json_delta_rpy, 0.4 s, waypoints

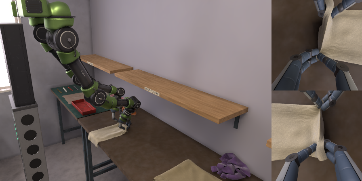R 516 -59 812, 13 31 -94, 99 0 14, 0, tips 0 -5 142, 12 8 146, -12 7 144. L 543 57 811, 13 -34 -93, -99 0 -14, 0, tips 0 9 144, 12 -2 146, -12 -3 146. Base. Camera -201 -1285 1607, 52 79 -33, 83 -55 0

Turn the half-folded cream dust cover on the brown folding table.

{"right": {"position": {"x": 5.9, "y": -0.7, "z": 1.0}, "rotation": {"roll": 0.1, "pitch": 1.2, "yaw": 0.0}, "thumb": {"thumb_x": 0.0, "thumb_y": 12.7, "thumb_z": -6.8}, "index": {"index_x": 0.0, "index_y": -13.7, "index_z": -6.1}, "middle": {"middle_x": 0.0, "middle_y": -10.8, "middle_z": -4.9}}, "left": {"position": {"x": 7.4, "y": 0.7, "z": 0.4}, "rotation": {"roll": 0.5, "pitch": 0.2, "yaw": 0.5}, "thumb": {"thumb_x": 0.0, "thumb_y": -17.7, "thumb_z": -9.3}, "index": {"index_x": 0.0, "index_y": 13.7, "index_z": -6.9}, "middle": {"middle_x": 0.0, "middle_y": 13.8, "middle_z": -6.9}}, "base": {"forward": -0.1, "left": 0.0, "turn_left": 0.0}}
